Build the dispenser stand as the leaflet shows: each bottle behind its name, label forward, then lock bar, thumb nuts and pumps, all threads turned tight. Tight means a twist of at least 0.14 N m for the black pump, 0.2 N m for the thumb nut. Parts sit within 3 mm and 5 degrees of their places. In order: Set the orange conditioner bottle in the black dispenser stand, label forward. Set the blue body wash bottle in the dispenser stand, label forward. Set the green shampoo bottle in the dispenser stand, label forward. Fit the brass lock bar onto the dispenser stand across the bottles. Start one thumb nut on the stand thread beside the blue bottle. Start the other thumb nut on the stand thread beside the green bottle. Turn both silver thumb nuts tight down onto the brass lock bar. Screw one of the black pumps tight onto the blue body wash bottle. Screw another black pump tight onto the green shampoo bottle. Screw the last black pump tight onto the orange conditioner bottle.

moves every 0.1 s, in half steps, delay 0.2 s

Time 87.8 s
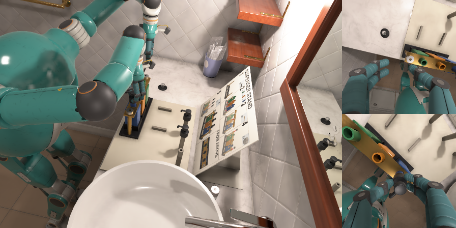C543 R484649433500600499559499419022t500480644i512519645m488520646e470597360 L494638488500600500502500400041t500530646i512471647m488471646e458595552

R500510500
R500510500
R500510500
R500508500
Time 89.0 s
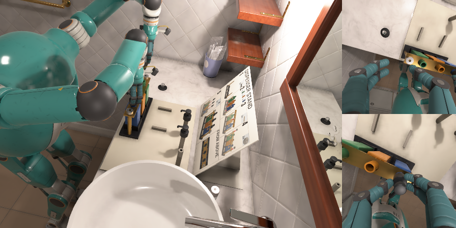C543 R484652432498600498520499402022t500480645i512519646m488520646e470598360 L495639487500600500511500401041t500530646i512471647m488471646e459595552

R502502499500608500500t500517493i500489496m500483494 L547512441498412501500e549482447
R502502499499608498500t500519492i500487496m500481493 L549516437500406500500e548480443
R502502499500606500500t500521491i500485495m500480492 L549514437500406500500e548484438
R501502497500606500500t500520492i500486496m500481493 L549516437498406501500e543488439
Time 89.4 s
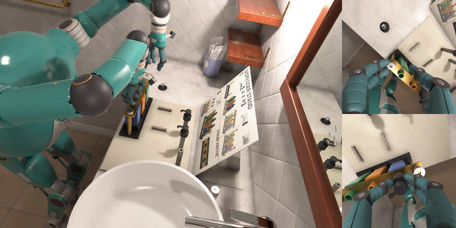C543 R485652432497600500444499417022t500480645i512519646m488521646e468592359 L504641476500600500563500422041t500530646i512471647m488471646e468592543

R501502497500606500500t500515494i500490497m500485495 L551516436497406499500e539490437
R501502497500606500500t500517493i500489496m500483494e483468500 L549516437499406498500e535490435
R499500498500606500500t500516494i500490497m500484495 L549516440500406500500e535492430
R499500498500606500500t500518493i500488496m500482494 L549514440500406500500e530494431
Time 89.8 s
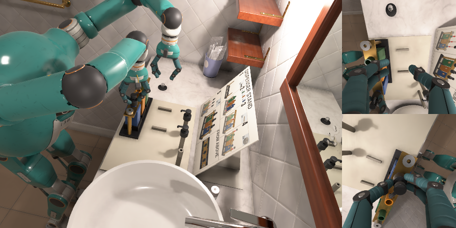C543 R485652432498600502402499483022t500480645i512519646m488520646e465587359 L515645462500600500598500482041t500530646i512471647m488471646e478589529

R499502498500606500500t500515495i500491497m500485495 L549516437499406498500e528496428
R497502499500606500500 L549514437497406499500e526498424
R497502499500606500500 L549514437497406499500
R498502501500608500500 L548516438500406500500
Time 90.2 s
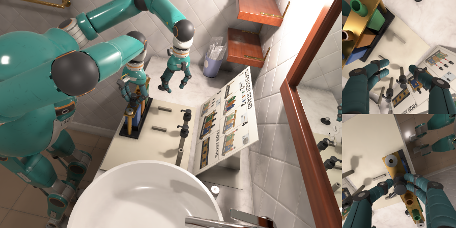C543 R485652431500600502419499559023t500480645i512519646m488521646e461579360 L525648448500600500586500551041t500530646i512471647m488471646e485588513

R498502501499602498500t500512496i500493498m500488496 L546516440500410500500
R497502499500566500500t500504499i500497499m500496499 L541514450499424498500
R500498500500528500500t500499500i500501500m500501500 L532512461499440498500
R502488499499506503500t500498500i500502500m500502500 L519514478499460498500
